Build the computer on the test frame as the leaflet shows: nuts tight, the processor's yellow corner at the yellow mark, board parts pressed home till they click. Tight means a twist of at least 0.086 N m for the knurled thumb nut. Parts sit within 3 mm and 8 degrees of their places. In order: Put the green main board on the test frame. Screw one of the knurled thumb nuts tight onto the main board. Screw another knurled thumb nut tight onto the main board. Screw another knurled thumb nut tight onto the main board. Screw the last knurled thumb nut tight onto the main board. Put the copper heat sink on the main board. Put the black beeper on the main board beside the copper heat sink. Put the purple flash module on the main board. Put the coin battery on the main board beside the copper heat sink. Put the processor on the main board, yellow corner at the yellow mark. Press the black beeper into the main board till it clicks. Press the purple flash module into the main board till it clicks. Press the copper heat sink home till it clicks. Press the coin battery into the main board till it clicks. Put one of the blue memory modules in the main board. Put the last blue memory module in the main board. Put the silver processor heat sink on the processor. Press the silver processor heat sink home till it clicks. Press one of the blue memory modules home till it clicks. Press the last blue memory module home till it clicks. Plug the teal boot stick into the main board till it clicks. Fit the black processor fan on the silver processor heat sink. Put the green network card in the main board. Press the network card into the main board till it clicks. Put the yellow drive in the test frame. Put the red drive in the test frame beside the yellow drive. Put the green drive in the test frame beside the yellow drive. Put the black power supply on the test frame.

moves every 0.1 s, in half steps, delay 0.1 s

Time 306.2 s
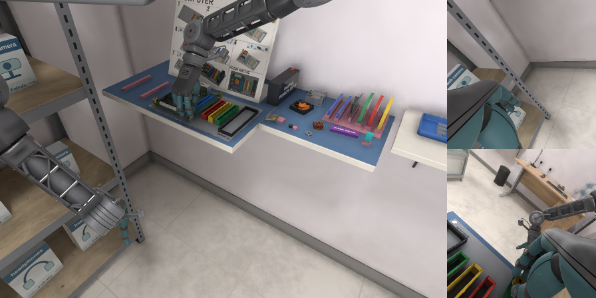C540 R478612430500600500457500410010t515534624i524558626m506559625r490540566e550520412 L427682376500600500534500406096t515512623i521394624m504394625r487393622e387558360

R501500498501590498500t503523491i497488495m499490495r500500497
R498500499500608500500t502518493i498490496m499493496
R498500501499602502500t503519492i498489496m500493496r500500497e568494446
R498498501499584502500t503522491i498488495m500492496r500500497
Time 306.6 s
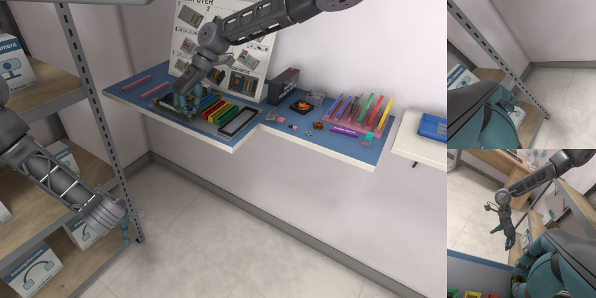C540 R478612430500600500410500457006t515536623i524557625m506558624r490540563e563519402 L427682376500600500534500406096t515512623i521394624m504394625r487393622e387558360

R497498503499550502500t503519492i498490496m500493497
Rt502516494i497491497m500495498r500501497
R497498503t503519492i497491496m500493497
Rt503522491i497489495m500492496r500501497
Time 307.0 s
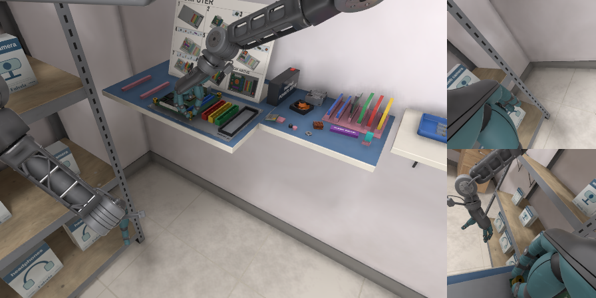C540 R478612430499600499402499478006t515536623i524557625m506558624r490541559e567518399 L427682376500600500534500406096t515512623i521394624m504394625r487393622e387558360

Rt502518493i498491496m500493497
R497498503500494500500t501506498i499497499m500498499r500500501
R497500503501486498500t500499500i500501500m500501500
R498500501501466498500t500497500i500503500m500504500
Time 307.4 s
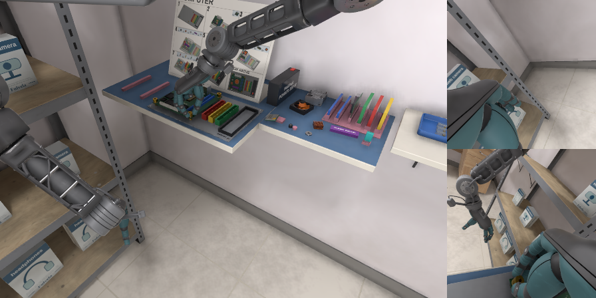C540 R478612430500600500403500475008t515535624i524558625m506558624r490541559e566519400 L427682376500600500534500406096t515512623i521394624m504394625r487393622e387558360

R499500502500442500500t499497500i500504500m500504500
R499500502500412500500i500503500
R500500500500394500500t500504501i500497501m500498502r500499507e426500559
R499500498500398500500t500504500m500498501
